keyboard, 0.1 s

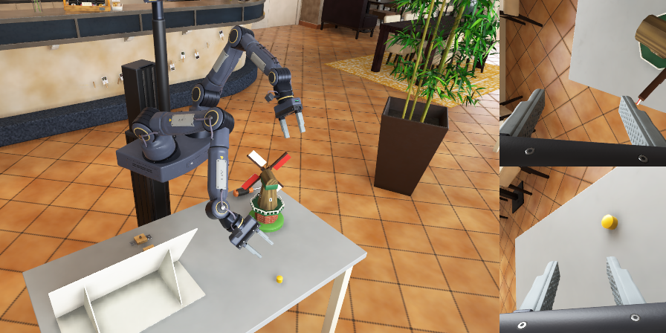R 100 919 952, 76 64 -14, -63 65 -42, 50. L 204 612 1269, 29 79 -54, -53 60 60, 80. Base. Camera 1018, 3 52 85, 100 -5 0

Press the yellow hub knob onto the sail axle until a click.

R> d2 f7 s5 k8 q4 j3 L> a6 f10 s6 i2 q7 j4
